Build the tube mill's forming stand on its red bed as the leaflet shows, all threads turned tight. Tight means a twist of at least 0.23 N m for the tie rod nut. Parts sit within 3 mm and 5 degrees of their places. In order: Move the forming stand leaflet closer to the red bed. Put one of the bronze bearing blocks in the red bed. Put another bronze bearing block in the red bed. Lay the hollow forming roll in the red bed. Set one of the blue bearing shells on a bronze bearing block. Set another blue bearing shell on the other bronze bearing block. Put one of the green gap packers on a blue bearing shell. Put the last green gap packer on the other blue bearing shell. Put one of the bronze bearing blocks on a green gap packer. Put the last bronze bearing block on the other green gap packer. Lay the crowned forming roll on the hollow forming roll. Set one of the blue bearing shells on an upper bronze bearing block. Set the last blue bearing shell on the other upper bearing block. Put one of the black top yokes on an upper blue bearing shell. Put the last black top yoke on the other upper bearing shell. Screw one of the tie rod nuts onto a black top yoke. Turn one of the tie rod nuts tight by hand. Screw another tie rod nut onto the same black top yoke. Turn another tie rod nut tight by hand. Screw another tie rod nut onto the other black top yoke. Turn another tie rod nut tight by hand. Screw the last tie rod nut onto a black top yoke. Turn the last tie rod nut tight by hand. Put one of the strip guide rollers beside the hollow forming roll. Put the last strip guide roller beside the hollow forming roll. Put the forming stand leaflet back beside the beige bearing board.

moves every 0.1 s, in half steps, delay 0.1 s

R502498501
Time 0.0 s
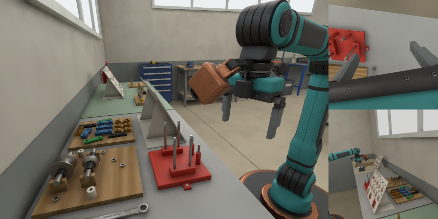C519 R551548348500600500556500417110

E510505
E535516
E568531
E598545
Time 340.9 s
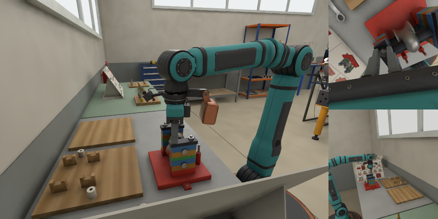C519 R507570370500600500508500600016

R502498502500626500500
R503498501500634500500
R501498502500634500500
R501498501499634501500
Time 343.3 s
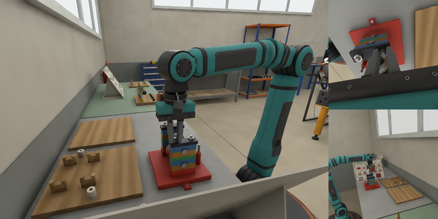C519 R508570369500600500402500479016

R500498502500526500500
hold
hold
hold
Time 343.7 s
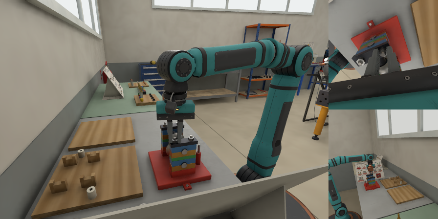C519 R508570370501600500400501496017

hold
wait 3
R500498502502508502500
R500498502502514502500
R500498502500518502500
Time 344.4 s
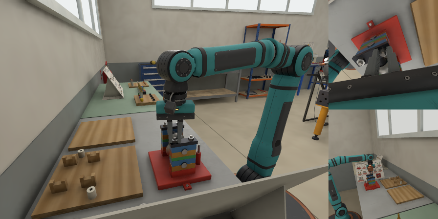C519 R508570370501600500400501497017

R500498502500518500500
R500498502500516500500
R500498502500514500500
R500498502500510502500
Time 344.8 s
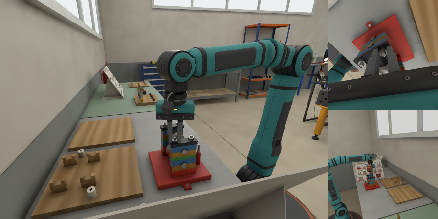C519 R508570370501600500400501507017

R500498502500508502500
hold
hold
hold
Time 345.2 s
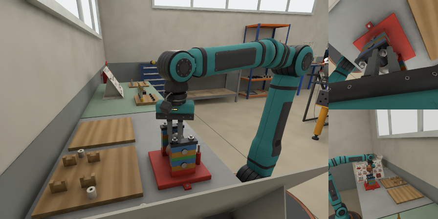C519 R508570370500600500401500511017

R502498502500500500500
hold
hold
hold
R502498502500500500517
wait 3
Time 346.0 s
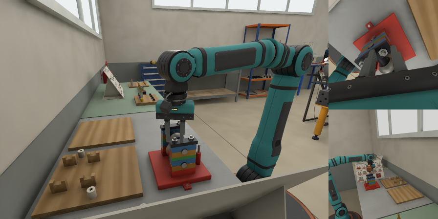C519 R508570370500600500401500511034

R500488500
R498466500
R492450497500498502500
R477452493500490502500
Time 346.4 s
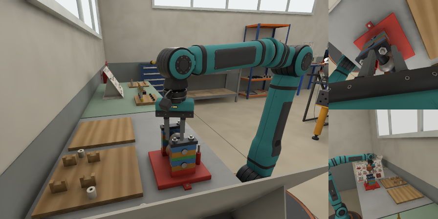C519 R507567370500600500401500511034

R462470486500480500500
R444490479500470500500
R428508474500462500500
R410524469500450500500
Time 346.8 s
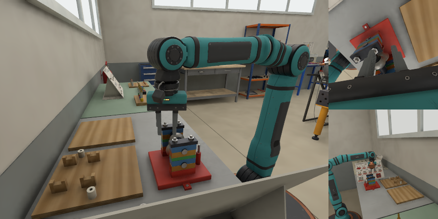C519 R500562367500600500400500498034

R396538464500440500500
R386548461500434500500
R386554461500434502500
R387556461499434502500
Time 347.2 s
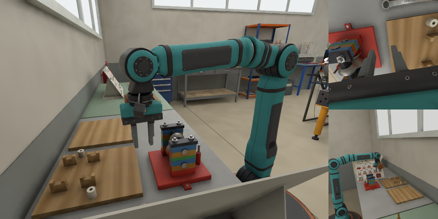C519 R481569360501600501407501462034

R388560461499434502500
R388560461499434502500
R392562461499438502500
R401560466499442501500
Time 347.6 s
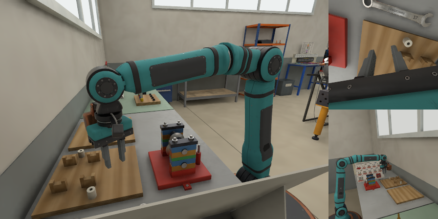C519 R461580353500600501430501428034

R415558471499450501500
R440554480498464501500
R464544487498478501500
R484524495
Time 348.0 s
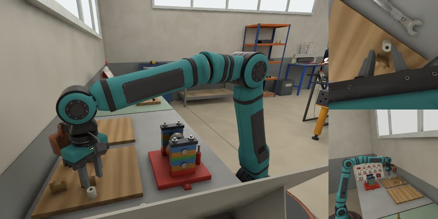C519 R446591348501600500453500412034

R495508498501496502500
hold
hold
hold
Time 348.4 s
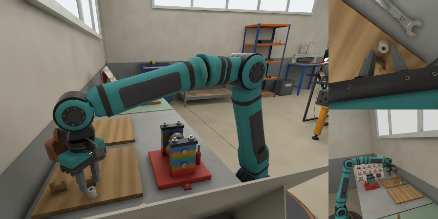C519 R445594347500600501456500410034

R501512502
R500526500
R500532500
R501526502
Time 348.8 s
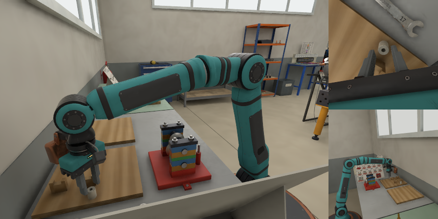C519 R445596347500600501456500410034

R503514501
R501504502498500501500
hold
R501498502
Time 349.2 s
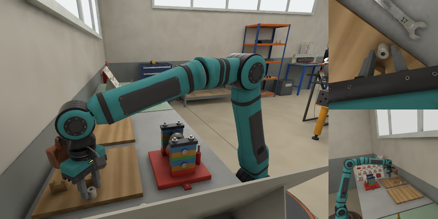C519 R445599347500600500456500410034

hold
R503498501500500500466
hold
hold
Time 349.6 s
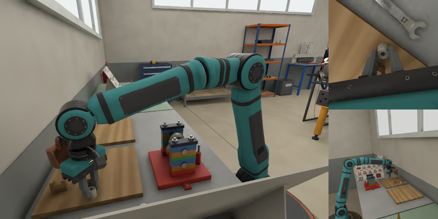C519 R445600347500600500456500410023

hold
R501494502
R504476503
R512454505500498500500
R536432514500494500500
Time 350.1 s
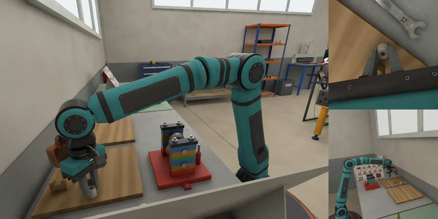C519 R445598347500600500456500410023

R565422524500490500500
R591422532500488500500
R605424538500486500500
R611430540500484500500
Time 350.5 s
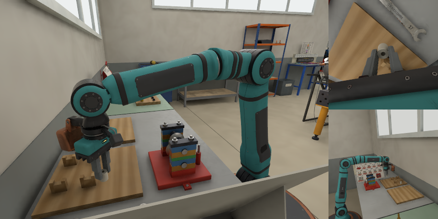C519 R456585351499600500461500408023

R612430543499482498500
R614432543499482498500
R614430541501484497500
R616430541502484499500
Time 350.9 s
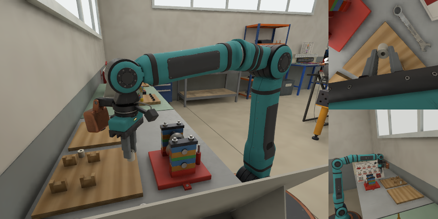C519 R476573359500600500472499404023

R616432542500484500500
R617434544500482500500
R616438547500482500500
R616442550500482498500
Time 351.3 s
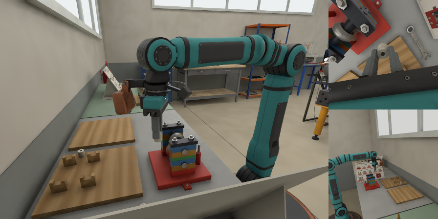C519 R497561366499600500482500402023

R617448553500482498500
R611456555500484500500
R603466556502486500500
R582482547502488500500
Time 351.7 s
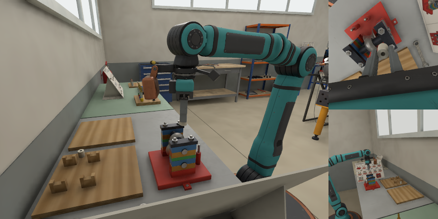C519 R517553375499600500492500400023

R561498538
R541530528500494498500
R533558525500494498500
R527574517
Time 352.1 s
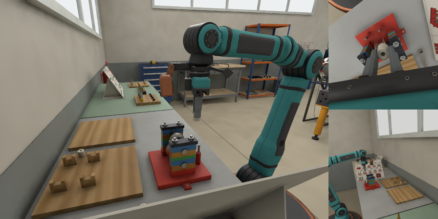C519 R527554382500600500497500400023

R518578512
R510574506
R506568504
R504560502
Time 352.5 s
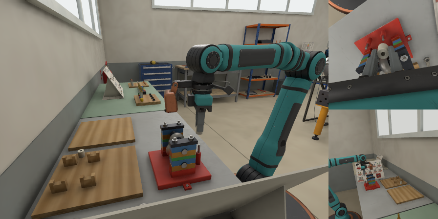C519 R530568384500600500499500400023

R504552502
R504532502
R502514500
hold
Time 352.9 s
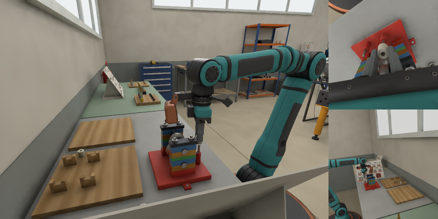C519 R530577384500600500499500400023

hold
hold
R504504500
R504510500
R504514500
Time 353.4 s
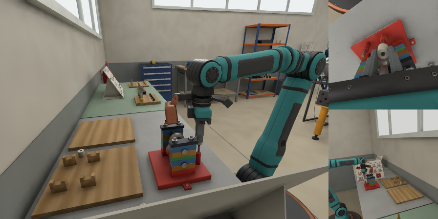C519 R530577384500600500499500400023

R502516500
R502524500
R502534500500500502500
R502534500
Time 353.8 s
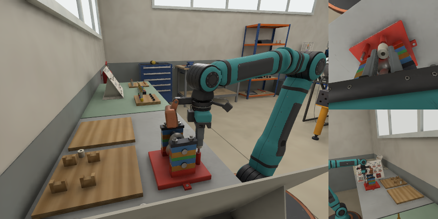C519 R530581384500600500499500400023

R502528500
R502516502
hold
hold
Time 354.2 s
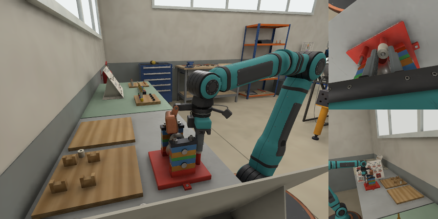C519 R530586384499600500499500400023

hold
R502498500500500500511
hold
hold
hold
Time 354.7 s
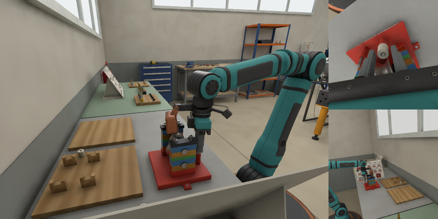C519 R530586384500600500499500400034

R502494500
R502472500
R500446502
R496412502
R488388502500502500500
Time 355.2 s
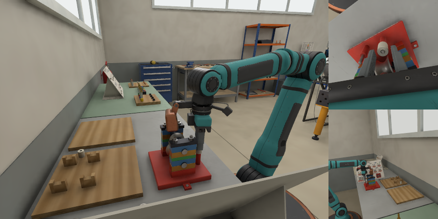C519 R530582384500600500499500400034

R470384504500506500500
R446396507500510500500
R416434510500516500500
R395470514500518500500
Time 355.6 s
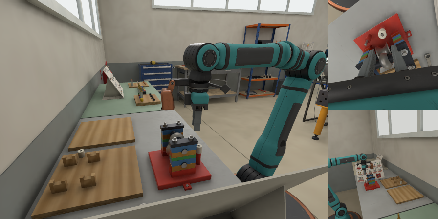C519 R525563385499600500496500400034

R379504516500522498500
R375522516500522500500
R373530517502522500500
R375532517502522502500
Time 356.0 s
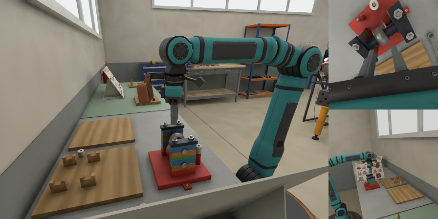C519 R505561387500600499484499401034

R373532517500522502500
R375532517500522502500
R374532518500522500500
R375530516500522500500
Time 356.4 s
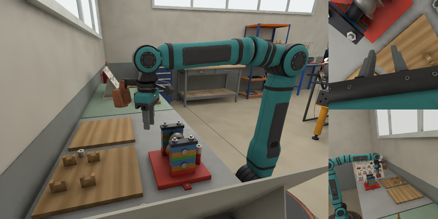C519 R483567390500600500470500404034

R374530516501522502500
R375530516501522502500
R374532517501522502500
R374532515500522500500
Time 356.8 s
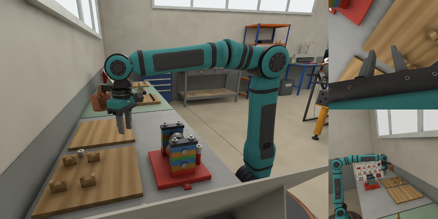C519 R460573392500600500458500409034

R375532515500522500500
R376530516501522502500
R379532517501520502500
R384534516501520502500
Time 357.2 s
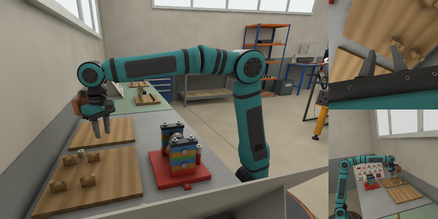C519 R437579395501600500446500416034

R397542513498518501500
R416548510498516501500
R444552506
R468550503501506502500
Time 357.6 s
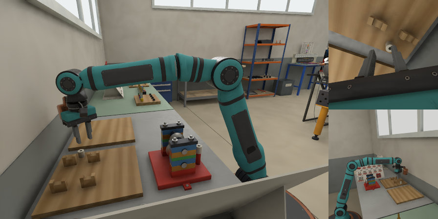C519 R418586398501600500436500423034

R487534500
R497514500
hold
hold
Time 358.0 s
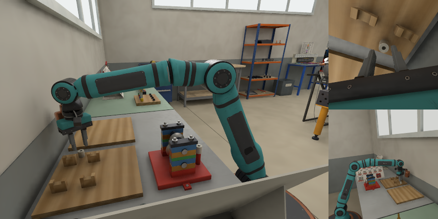C519 R413593398500600500434500425034

R502512499
R502528499
R502534499
R502528499
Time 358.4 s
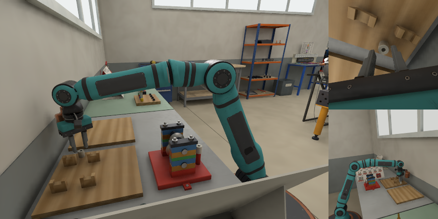C519 R413596398500600500434500425034

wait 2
R503498500
R503498500
hold
R502498499500500500466
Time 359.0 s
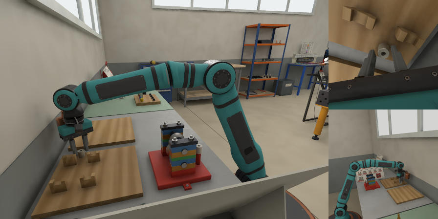C519 R413599398500600500434500425034

hold
hold
hold
R503494500
R504476499
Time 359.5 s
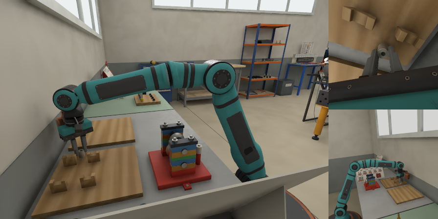C519 R413599398500600500434500425023

R511456501
R537440500
R567434500
R598434500
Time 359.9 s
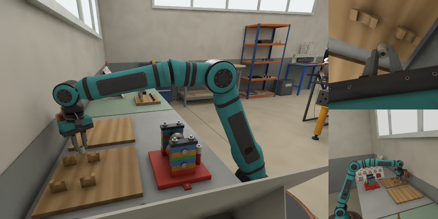C519 R415594398500600500434500425023

R613438499
R622444500
R623446501
R623446501
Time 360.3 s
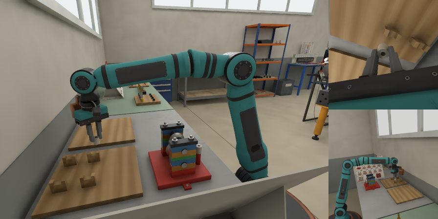C519 R434583398500600500434500425023

R626446502
R626448502
R625448500500498500500
R625448500
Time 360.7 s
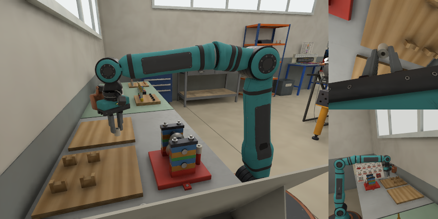C519 R455574398500600500434500425023

R625446500
R625446501
R625448501
R625450501
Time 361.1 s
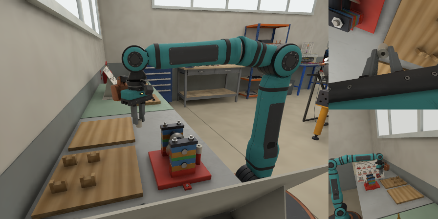C519 R477565398499600500435500424023

R626450500
R628452501
R628456501
R623464502
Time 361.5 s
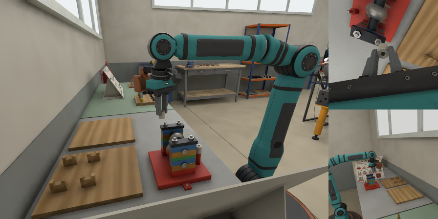C519 R500556398499600500435500424023

R613472500
R588486501
R564502501
R543534500
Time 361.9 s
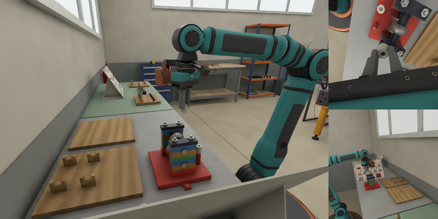C519 R520551399499600500435499424023

R531560500
R521574500
R514576501
R508572501
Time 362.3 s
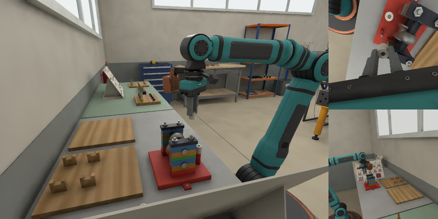C519 R526560399500600500435500424023

R506566500
R503558500
R501548502
R503530500
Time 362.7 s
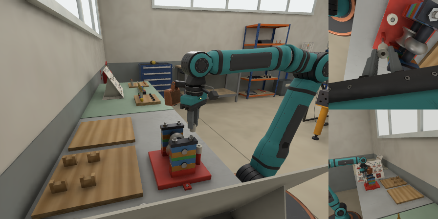C519 R526573399500600500435500424023

R503512500
R503502500
hold
hold
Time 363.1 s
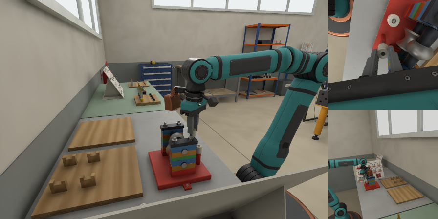C519 R527577399500600500435500424023

R501504502
R503510500
R503514500
R503516500
R501524502
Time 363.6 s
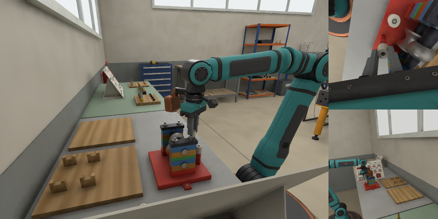C519 R527579399500600500435500424023

R501534502
R503534500
R503528500
R503516500
